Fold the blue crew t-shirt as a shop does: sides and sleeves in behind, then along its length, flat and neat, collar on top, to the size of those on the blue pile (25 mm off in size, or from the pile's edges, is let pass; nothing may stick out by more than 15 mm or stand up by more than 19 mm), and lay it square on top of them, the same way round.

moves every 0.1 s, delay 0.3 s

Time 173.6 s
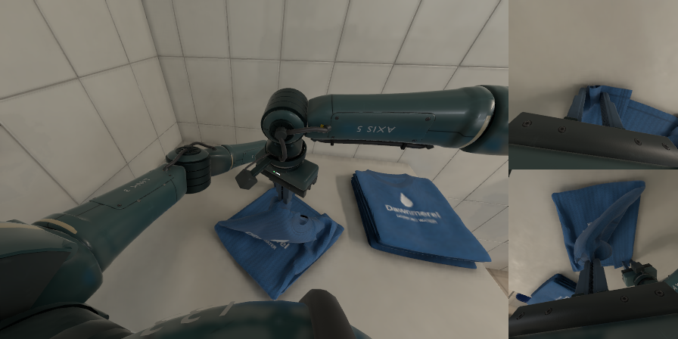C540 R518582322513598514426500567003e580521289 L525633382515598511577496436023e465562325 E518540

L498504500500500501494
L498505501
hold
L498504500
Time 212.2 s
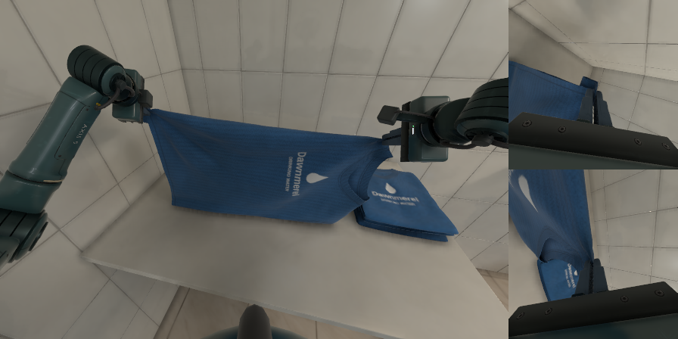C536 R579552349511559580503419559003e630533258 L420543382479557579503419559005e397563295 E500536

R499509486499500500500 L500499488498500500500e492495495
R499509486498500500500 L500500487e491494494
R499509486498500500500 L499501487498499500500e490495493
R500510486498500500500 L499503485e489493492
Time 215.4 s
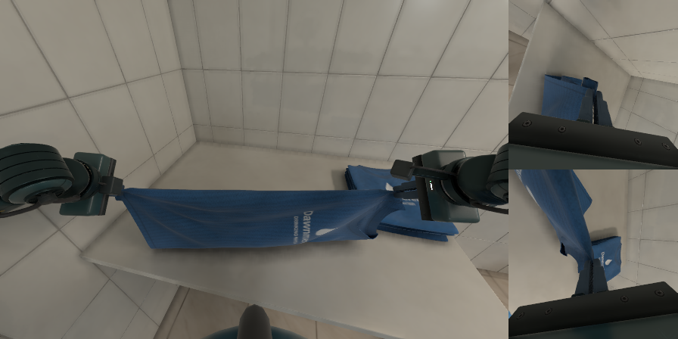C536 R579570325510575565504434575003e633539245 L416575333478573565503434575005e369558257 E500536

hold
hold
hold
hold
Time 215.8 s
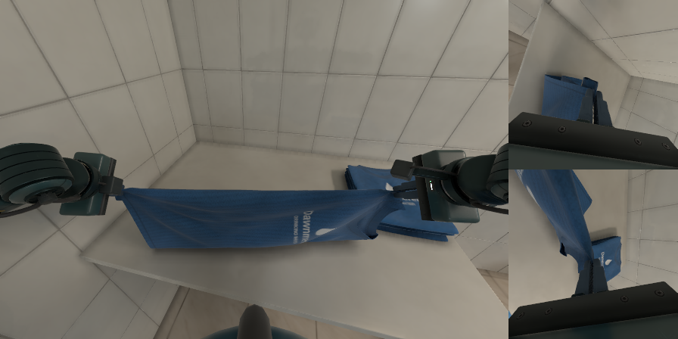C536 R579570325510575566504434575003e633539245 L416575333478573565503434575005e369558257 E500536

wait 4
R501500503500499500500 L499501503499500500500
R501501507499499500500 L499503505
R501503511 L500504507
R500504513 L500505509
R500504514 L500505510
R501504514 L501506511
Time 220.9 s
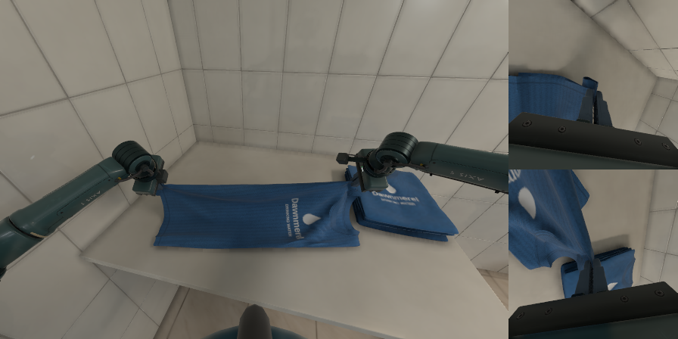C536 R581595364509586551504449586003e622538277 L418601367481584552504448585004e386572279 E500536

R499481484503500500500 L499480487503500500500e493497492
R500482483503500500500 L499480486503499500500
R500482482503500500500 L499481485503499501500
R499482481503501500500 L499480484504500501500
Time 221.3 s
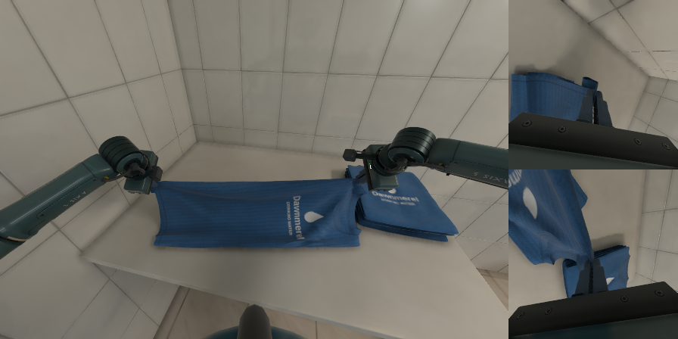C536 R581588358509583555504444583003e625537271 L418593362481581555504444583004e382570276 E500536

R499483480503501500500 L499481482504500500500
R500484479503500499500 L498483482503500500500
R500485479503500499500 L498483483503499500500
R499486479503500500500 L499485482503499500500
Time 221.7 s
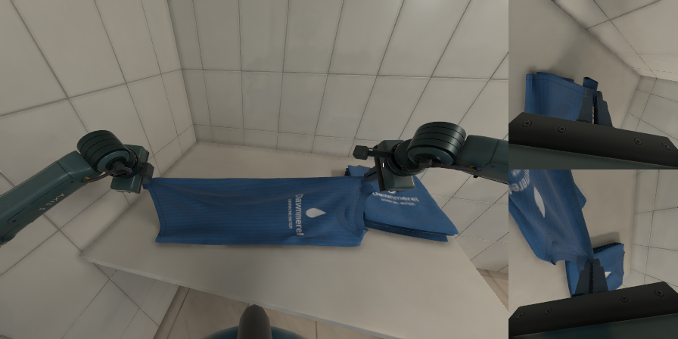C536 R580580350509580559504440580003e628536263 L418584355480578560504440580004e378567272 E500536

R499487479503500500500 L499486482503500501500
R499489479503500500500 L499487482502500501500
R500491480502500500500 L499488483502499500500
R500491482502500500500 L499490485502499500500
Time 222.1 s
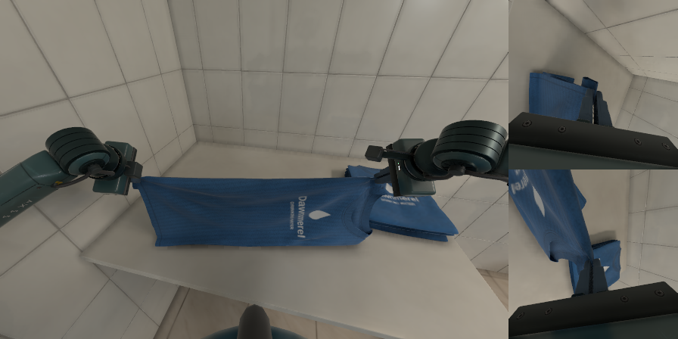C536 R580573340510577563504436577003e631537255 L417577347480575563503436577004e374564267 E500536

R500492484502500500500 L499492486502500500500
R500495486 L499493489
R500496490501500500500 L499495492501499500500
R500498498 L499498498
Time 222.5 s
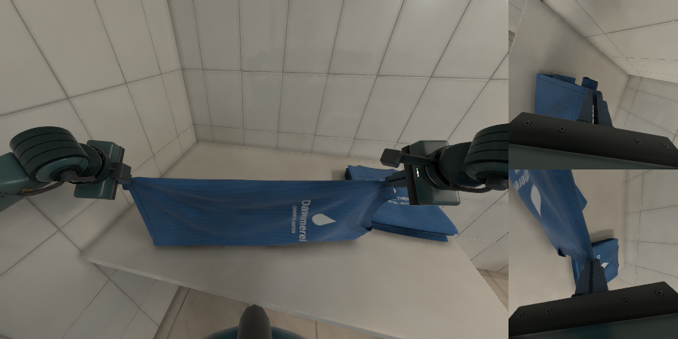C536 R580569332510574566503433574003e633538249 L417572340479573566503434575004e371560262 E500536

R500501506 L500502504
R500503511 L500505509
R501504513499500500500 L500505511499500501500
R501505514 L501506511
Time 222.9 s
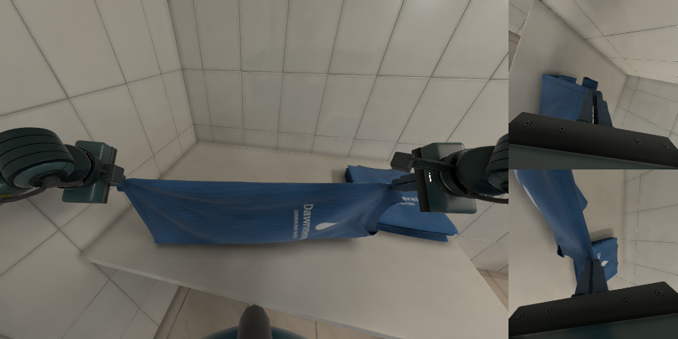C536 R579568329510573567503432574003e633538248 L417571337479572566503433574004e371560262 E500536

R501505515499500500500 L501507512499500500500
R501506516498501500500 L500509514
R500508516e496493513 L500509515499501500500
R500510517498500500500e496494513 L501510516498501499500
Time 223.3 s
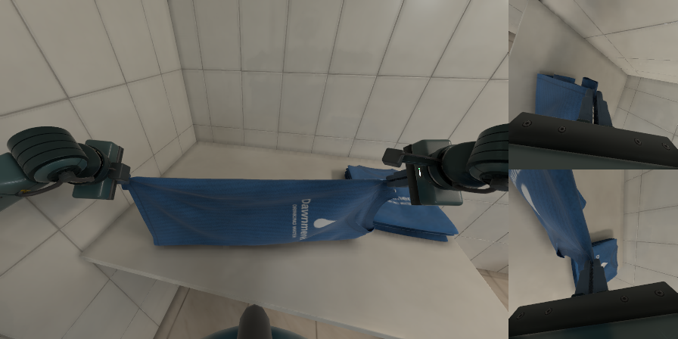C536 R580570335510574566503433574003e632538252 L417573342478573565503434575004e373562265 E500536

R501510517498500500500 L501511516497500499500
R501513517497500500500 L501513517497500500500
R501513518497500500500 L501513517497501500500
R501513518497500500500 L501514517497501500500
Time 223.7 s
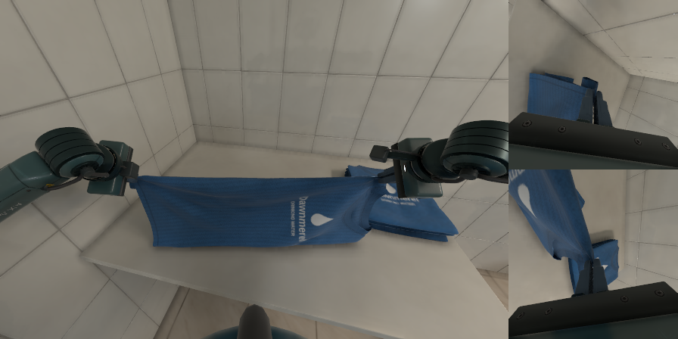C536 R580573342510577564504436577003e630536259 L417577349480575563503436577004e376565269 E500536

R501514518496500500500 L500514517497500500500
R501515518496500500500 L500515517497500500500
R501515517496500500500 L501516516496500500500
R501515517497500501500 L501516515496500500500
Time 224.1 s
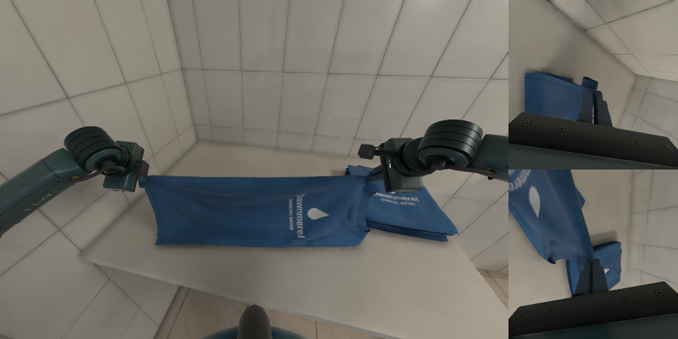C536 R580579350510580560504440580003e627535266 L417583357480578560504440580004e380568274 E500536

R501516517497500501500 L501515515496500500500
R501516516496500500500 L501516515496500500500
R500516516496500500500 L500516515496500500500
R500516515496500500500 L500515514496500500500
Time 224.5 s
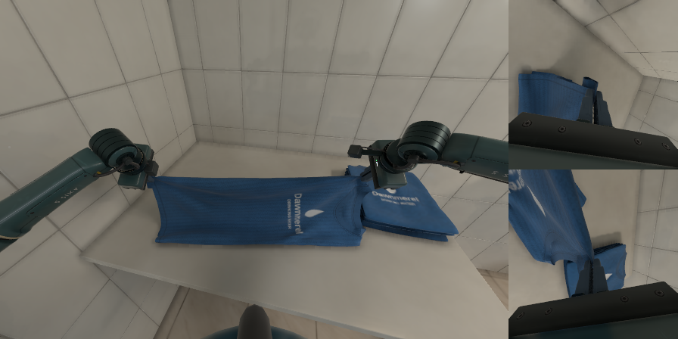C536 R581586358509583555504444583003e624536272 L418590364480581555504445583004e384570279 E500536

R501515514496500500500 L501514513497500500500
R501514514497500500500 L501514513497500500500
R501514513497500500500 L500513512497500500500
R501513511497500500500 L500512510497501499500
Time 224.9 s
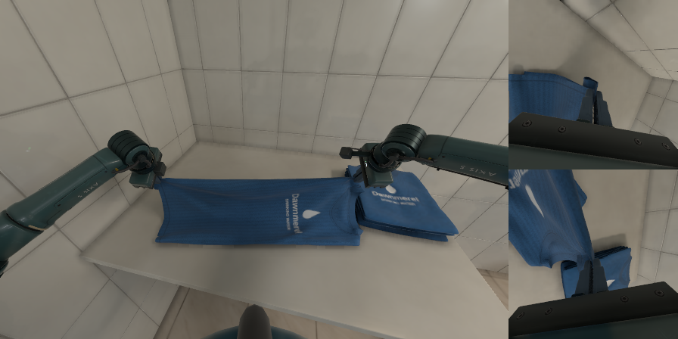C536 R581593365509586550504450586003e620537279 L418597370481585550504450586004e389571283 E500536

R500512511498500500500 L500511509497501499500
R500511510498500500500 L501510508
R501510508498500500500 L500509508498500500500
R500508506498500500500 L500508506498500500500
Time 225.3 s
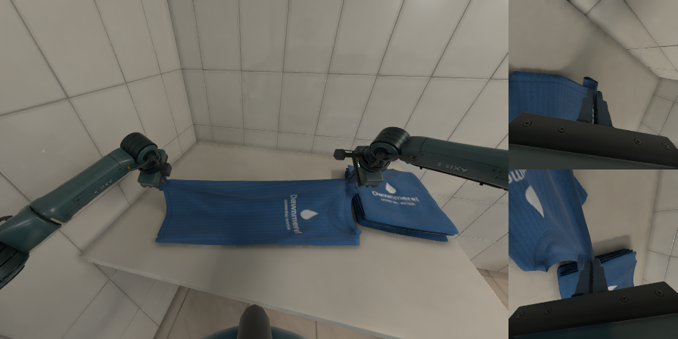C536 R581599370509588546504454588003e616539284 L418603375482587546504454589004e392572287 E500536

R500507505 L500506505498500500500
R500504503499500500500 L500504502
hold
hold
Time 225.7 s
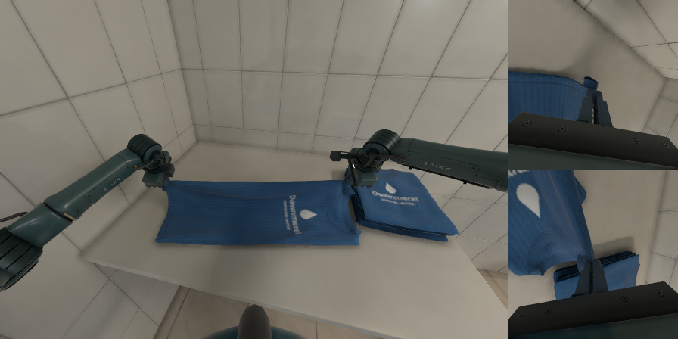C536 R581604374509590543504456590003e614541287 L418607379482588544504456590004e395573289 E500536

hold
hold
hold
hold
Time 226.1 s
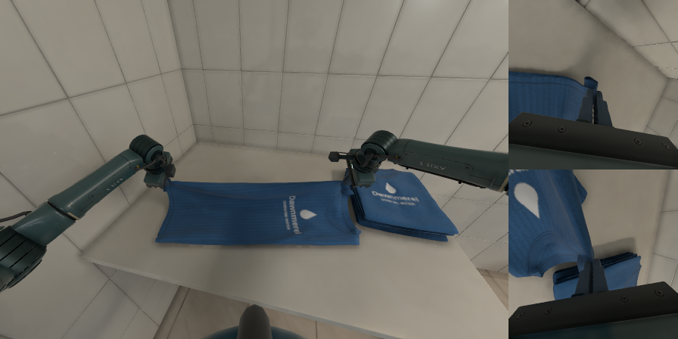C536 R581604374509590543504457590003e613541287 L418607379482588543504457590004e395573289 E500536

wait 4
R500502503 L500502503
R500504505499500500500e495497505 L500503505499500499500
R500505507498500500500 L500505506498500499500
R500505508498500500500 L500505507498500500500
R500508508497500500500 L501506508497500501500
R500509509497500500500 L501507509497500500500
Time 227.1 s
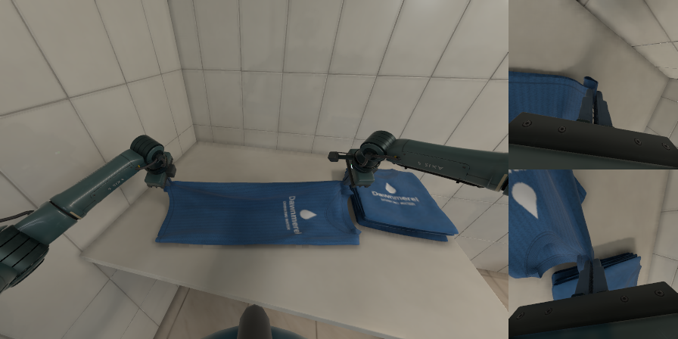C536 R581606376509590542504457590003e612540289 L418608380483589542504457590004e397573290 E500536

R501510510497500500500 L500509509497500500500
R500510510497500500500 L500509509497500500500
R500511510 L500509510
R501512511498500500500 L500510510498500501500
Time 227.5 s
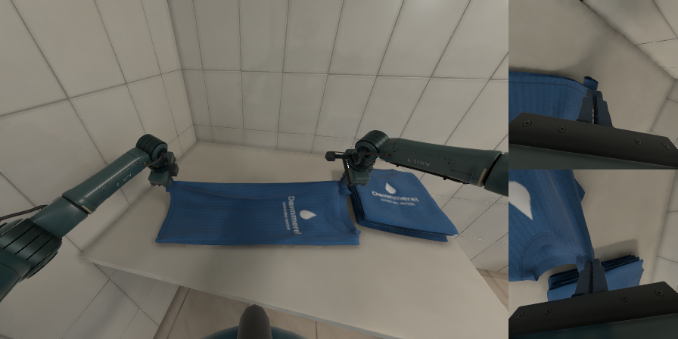C536 R581609380509592538504461592003e607542293 L419612384483591539504461592004e401572294 E500536

R501513511498500500500 L501512509497500501500
R500513511498500500500 L501512508498500500500
R500514510498500500500 L500512508499500500500
R500514509 L500512508498500500500
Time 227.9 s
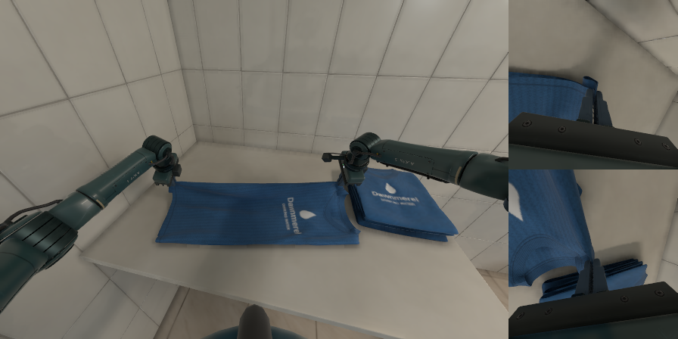C536 R582614384508593535504465593003e602546298 L419616388483592535504465593004e407571298 E500536

R501514509499500500500 L500513507
R501514509 L501512507
R500514509 L501511507
R500513509 L500511507
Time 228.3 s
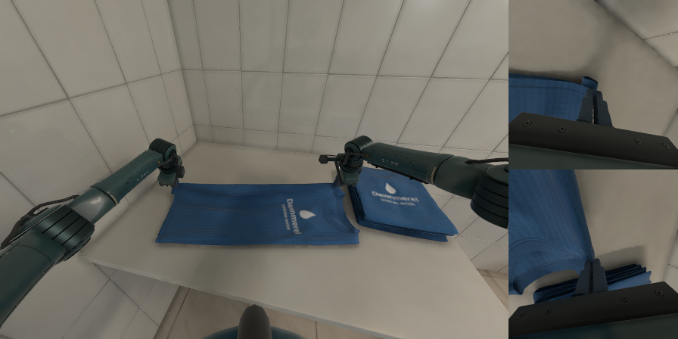C536 R582620389508594533504467594003e595550301 L419621392483593533504467594004e413571301 E500536

R500512508 L500511506
R501511507 L500510505
R501510506501501500500 L500508504501500499500
R501509505 L501507504
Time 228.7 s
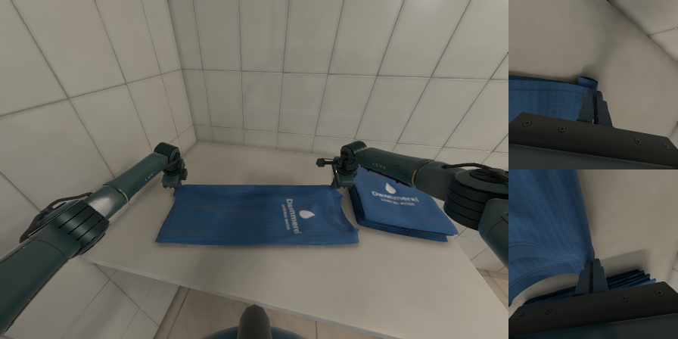C536 R582626393508594532504467594003e589554304 L419627395483593533504467594004e418570303 E500536

R500507504 L500507503
R500506504 L500505503
R500503502501500500500 L500503502500501500500
hold
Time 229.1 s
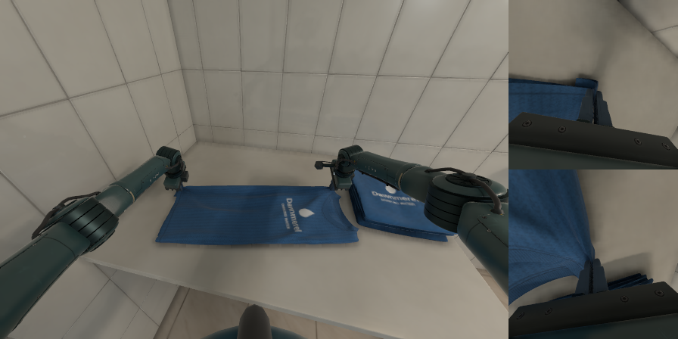C536 R582630395508594533505466594003e584558306 L419630397484593534504466594004e422570304 E500536

hold
hold
hold
R500500500
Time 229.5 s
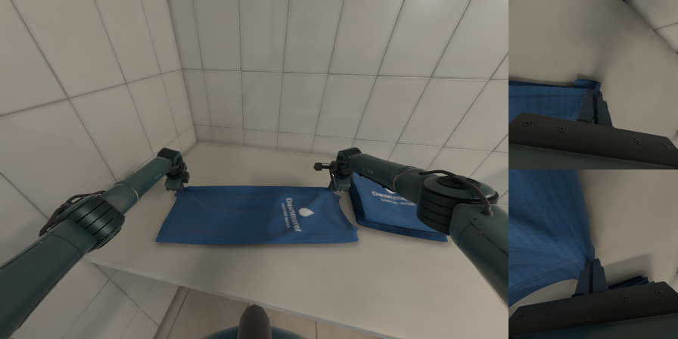C536 R582632396508594534505465594003e584558306 L419631398484593534504466594004e423570305 E500536

R500500500500500500510 L500500500500500500510
R500500501500500500509 L500500500500500500508
hold
hold
hold
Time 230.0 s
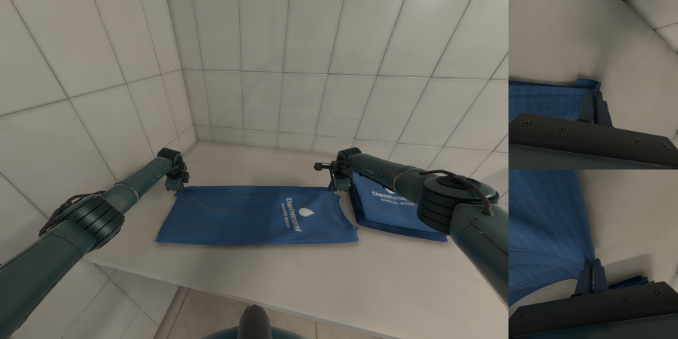C536 R582632396508594534505465594012e583558306 L419631398484593534504466594013e423570305 E500536

hold
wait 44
R500500500500500500508 L500500501500500500508
hold
R501500501500500500510 L500500501500500499511
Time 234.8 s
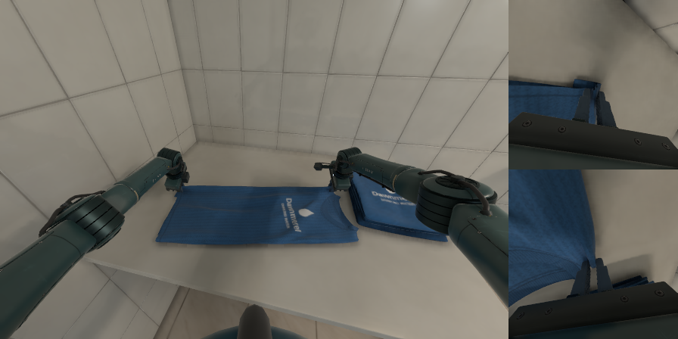C536 R582632396508594534505465594012e583558306 L419631398484593534504466594012e423570305 E500536

R501500502 L500500501
R500501502499500500506 L500500502500500500506
R500501502 L500500502
R500500502500500500506 L499500502500500500506
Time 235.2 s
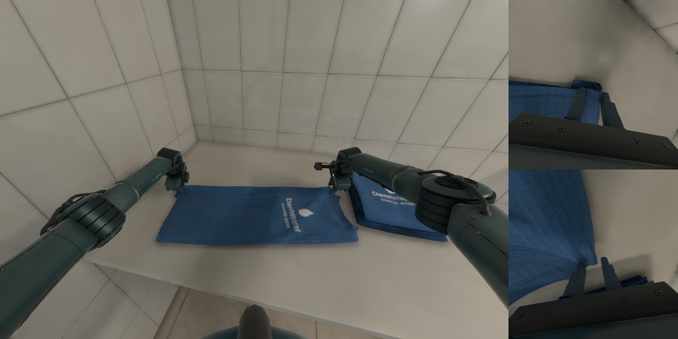C536 R583632397508594534505465594028e582559306 L419631398485593534504466594028e424569305 E500536

R501499502 L499499503501500500500
R501498503501500500505 L499498503501500500505
R501497504 L499497504501500500500
R501494505502500499500 L500494505501500500500
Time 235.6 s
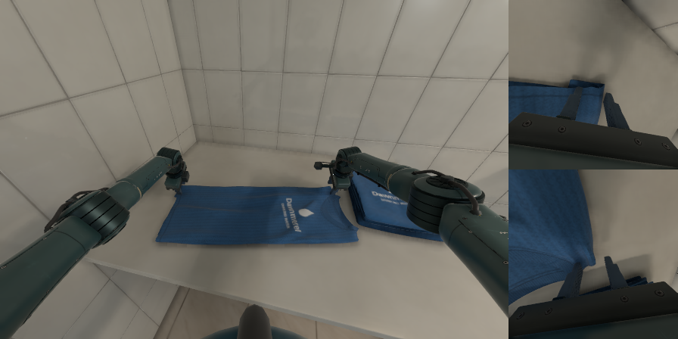C536 R583631398508594534505466594040e580559307 L419631399485593535504465594040e425568306 E500536

R501491505 L500491505502500500500
R502489504502500500500 L499489504
R500487502 L498489502501500500500
R500487501501500500500 L500487501501500500500
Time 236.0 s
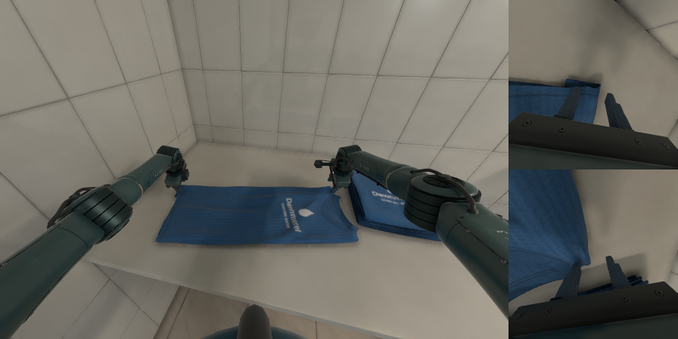C536 R583629399509593536504464593045e579558307 L419628401485592537504464593045e426566307 E500536

R500486500501500500500 L500485500501500500500
R500484500501500500500 L500484500502500500500
R499482500501500500500 L501482499
R499481499501500500500 L501482499
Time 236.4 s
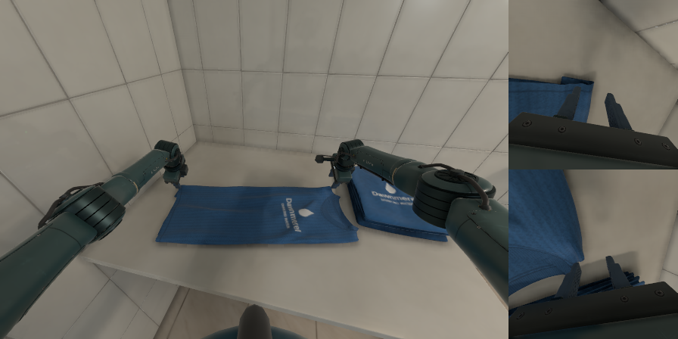C536 R583623400509592537505462592045e583555307 L418623402485591538504462592045e423566306 E500536

R499481498501500500500 L501481499501500500500e493500498
R500482498501500500500 L501481499
R499482499 L500483498
R499484498 L501484498
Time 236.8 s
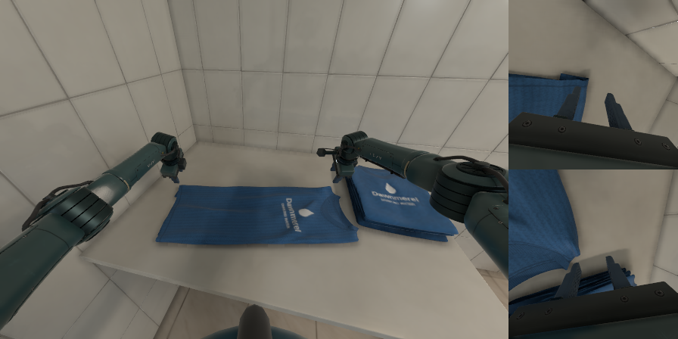C536 R583615400509592539505461592045e588550305 L419615401485590540504460592045e418566305 E500536

R498486498501500500500 L501486498501500500500
R499489499 L501489499
R500494499 L500495499
hold
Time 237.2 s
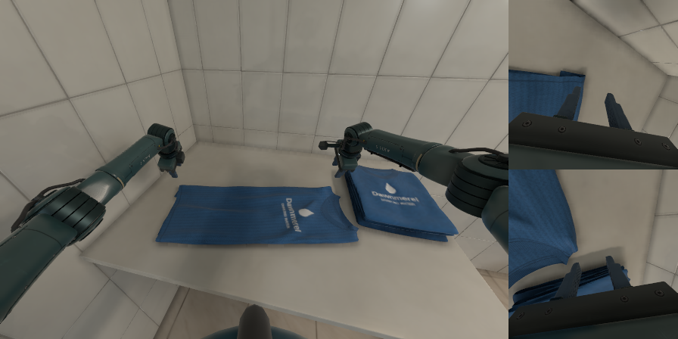C536 R582608399509591540505459591045e591546304 L419607400485590541504459591045e415564304 E500536

R500501500
hold
B502500499
B510500491
B524499478
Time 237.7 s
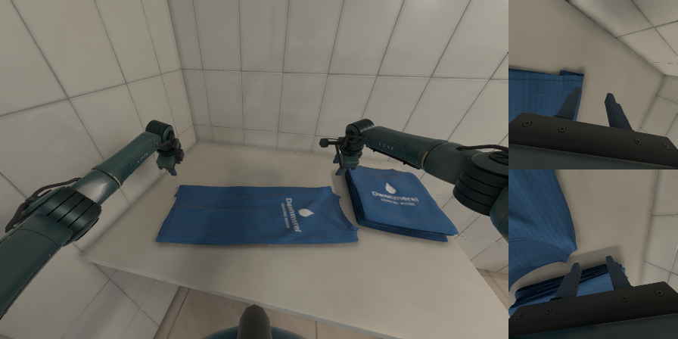C536 R582607399509591540505459591045e592545304 L419606400485590541504459591045e414564304 E500536

B539497465
B550496456
B555496452
B554496452
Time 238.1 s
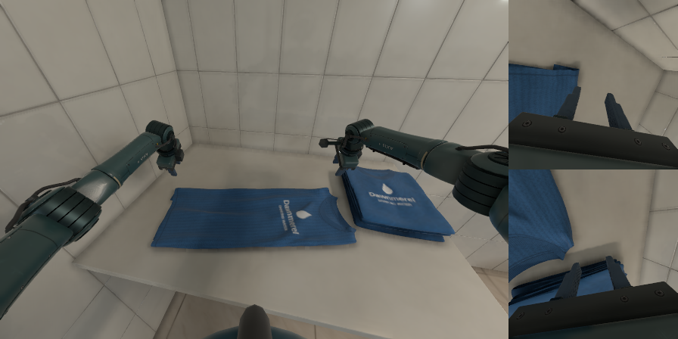C536 R582606399509591541505459591045e593545306 L419606400485590541504459591045e416564309 E500536

B547497458
B534498469
B519499482
hold
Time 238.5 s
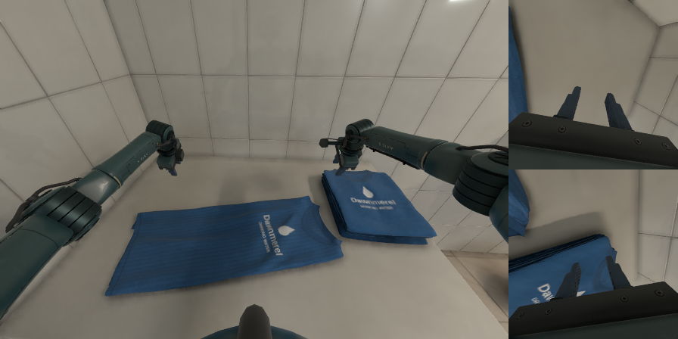C536 R582607398509591540505459591045e593545304 L419606400485590541504459591045e416564307 E500536

hold
hold
hold
hold
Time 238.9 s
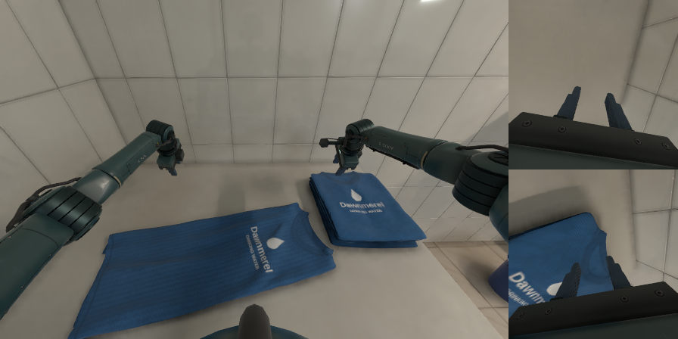C536 R582607399509591540505459591045e591545304 L419606400485590541504459591045e414564304 E500536

hold
hold
R492500491500502501521 L503500498499502500521
R484500481499503501500 L507500495498504500500
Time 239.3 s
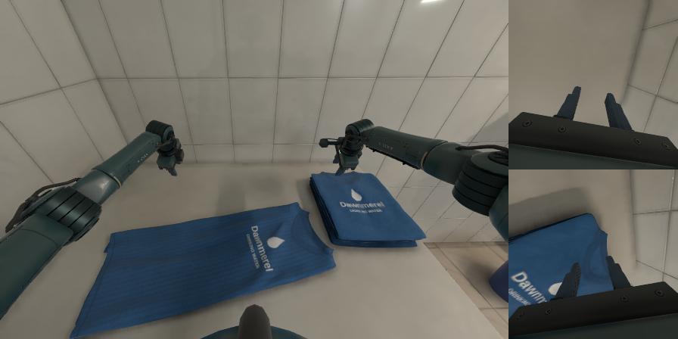C536 R582607399509591540505459591045e592545304 L419606400485590541504459591045e414564304 E500536

R479500474499504501500 L509500493498505499500
R476500472499505502500 L510500493497505499500
R473501469499505502500 L512501493496506499500
R471501467499506502500 L513501492497507499500
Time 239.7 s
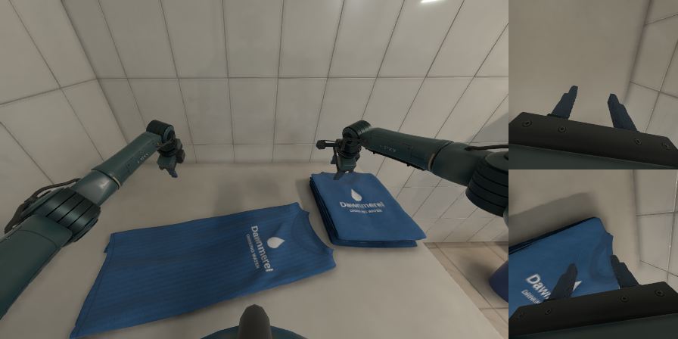C536 R576607392509591539509460591066e597543301 L422606398487591540509461592064e414565303 E500536

R469500465498507503500 L513501491496507499500
R467500464498507503500 L513501490496508499500
R465501462498507503500 L516501489496509499500
R464501461498508503500 L516501488495509499500
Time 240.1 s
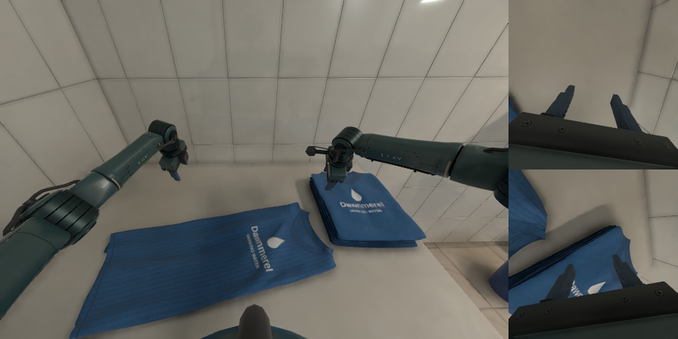C536 R564607377510592537518461590066e601541298 L427607395492593535517466593066e413565303 E500536

R463501460498509503500 L516501488495510499500
R462502460498509503500e491496506 L517501488495510499500
R462502461498509504500 L516502487494510499500
R462501462497509504500 L516502487494511499500
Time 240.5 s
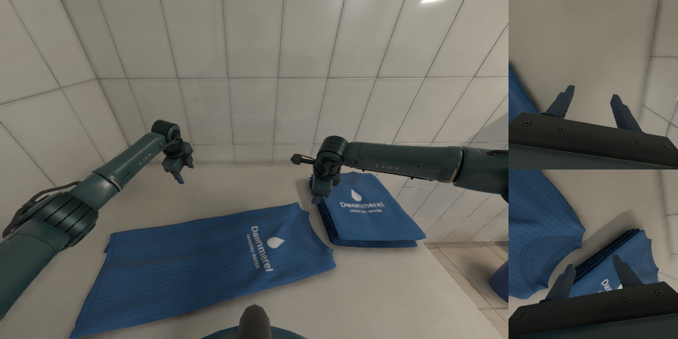C536 R548607360511593534531464588066e601540298 L434607390498595530530472591066e413566303 E500536

R462501462497510504500 L516502487494511499500
R462503462497510504500 L517502486494512499500
R462503464498511504500 L517502486494512498500
R463502466498511504500 L516503485493512498500
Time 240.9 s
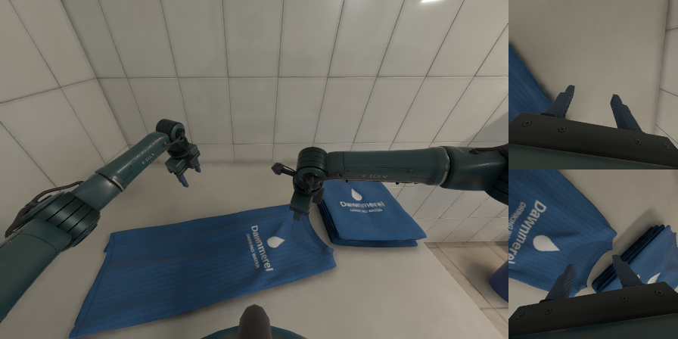C536 R531607343510595530545469584066e594539302 L441607384503598521544480587066e414566303 E500536

R464502468497511504500 L515503485493512499500
R465503469497511504500 L515502485494512499500
R467503471498511504500 L514503485494513498500
R468503473498511504500 L513504485493513498500
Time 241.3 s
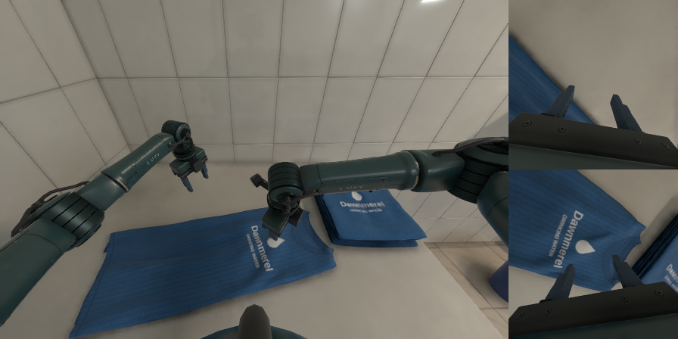C536 R515608328509596526559474576066e583542308 L449609378508599510560487579066e416567303 E500536

R470503475497511504500 L513504485493512499500
R471503478497511504500 L513503485494512499500
R473503480498511504500e473506503 L511503485494513499500
R474504481498511504500e476505502 L510504485493513498500e509503501
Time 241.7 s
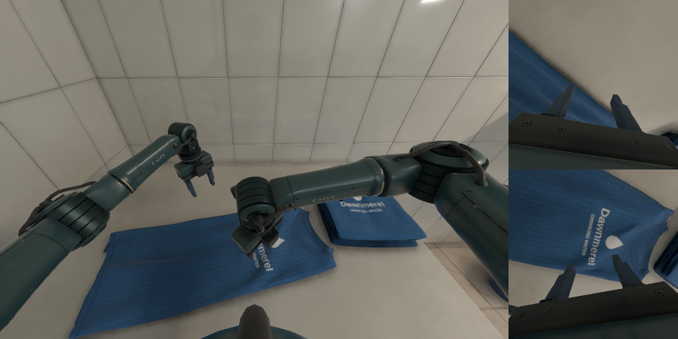C536 R501609316507597521573480566066e570545311 L455610371511599499574492567066e418567304 E500536

R476504484498511504500 L510504486493512498500
R479504486498511504500 L509505486493512499500
R481503488498510504500 L507504486494512499500
R482504490498510504500 L507504486494512499500
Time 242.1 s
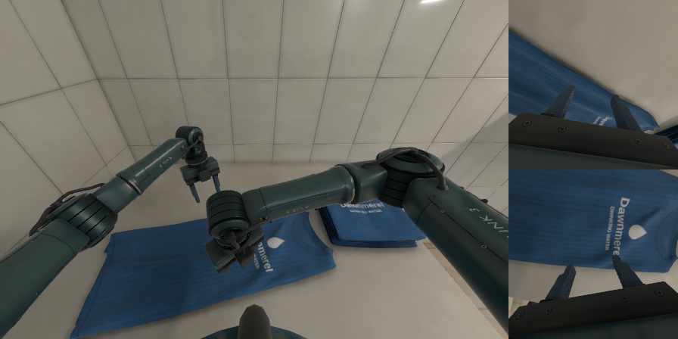C536 R489612308505598517584486553066e559549312 L459612365512598487585496552066e421569304 E500536

R483504492498510504500 L506504487494512499500
R486504494498510504500 L506504488494512499500e504494503
R488504495498510504500 L505504488494512499500e502491504
R489504497498509503500 L503504488494510499500e501493503
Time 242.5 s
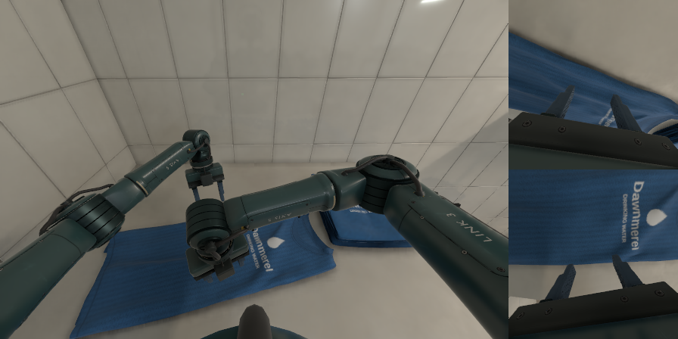C536 R481613304502599514592493539066e553553312 L462614359510596476593499536066e424569305 E500536

R491504499498508503500 L503505489495506499500e500498500
R493505499498508503500 L503506490496502499500e498500499
R494506502 L503507491497500499500e497501499
R495507505 L502508491497500499500e497503498
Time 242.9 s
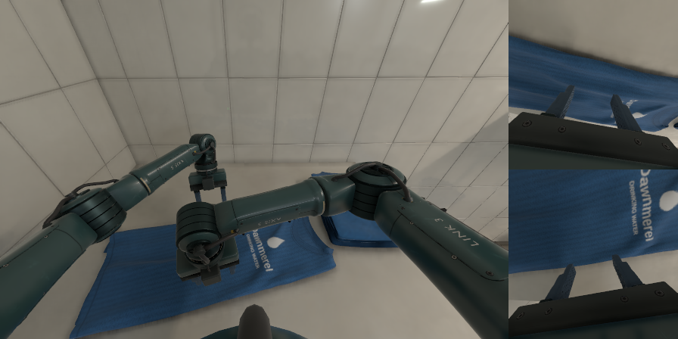C536 R476615302499599511597498526066e550556311 L464616353507594466598500522066e424567306 E500536

R496509507 L502509491497500499500e498504498
R497510509 L502510492
R498511510 L501509493498500500500
R498511510 L501508494497500499500
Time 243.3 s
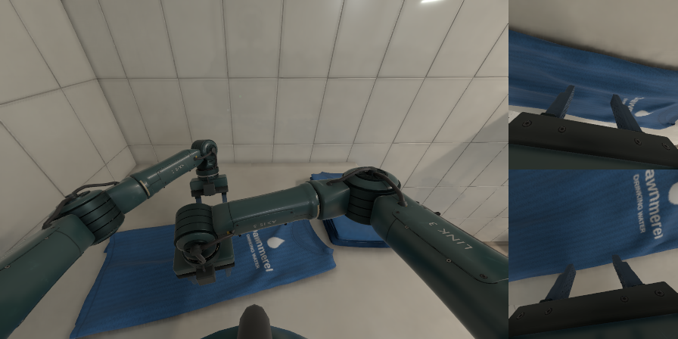C536 R474618304498599510598500522066e549558311 L465620349508592462598500522066e423568305 E500536

R499510510 L501508494
R500509509 L501507494499500500500
R500507509 L500506495498500500500
R500506507 L501505497
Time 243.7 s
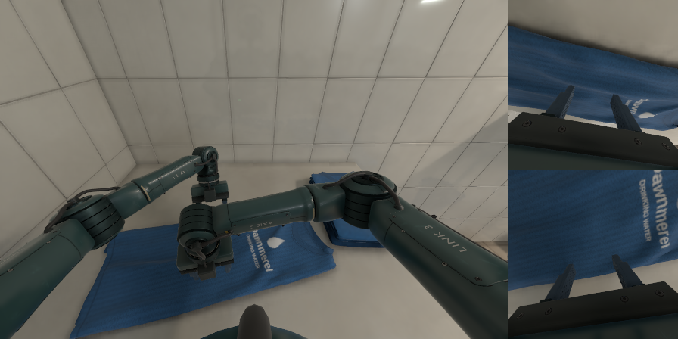C536 R473623308498599510598500522066e548560310 L466624346509591459598500522066e423570304 E500536

R500504504 L500503498
hold
hold
R500499500
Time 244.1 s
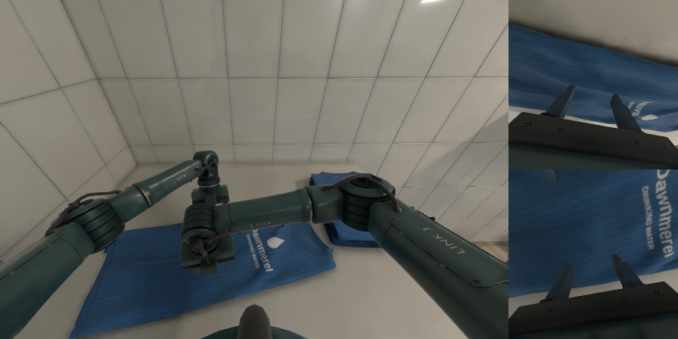C536 R473626311498599510598500522066e548561310 L466626345509590457598500521066e423571304 E500536

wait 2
R500502500 L500502500
R500505500 L501504500
R500508500 L501506500501500500500
R500509500 L500507500
